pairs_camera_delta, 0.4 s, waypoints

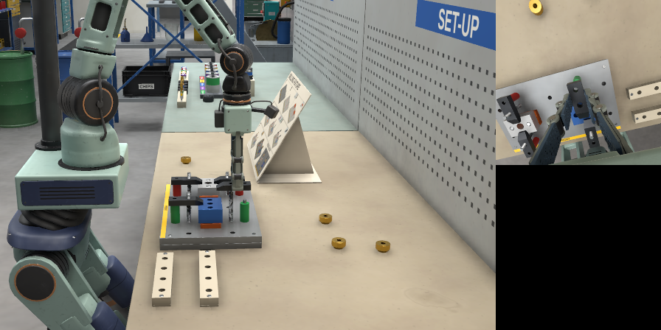R -26 33 1588, 0 96 29, 7 29 -95, 27. Base. Camera 630, 1 -96 -29

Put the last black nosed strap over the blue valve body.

position x=+0 y=+7 z=+0 rotation rx=+0.0 ry=+0.0 rz=+0.0 grip=-11 | base forward=+0 left=+0 turn_left=+0.0
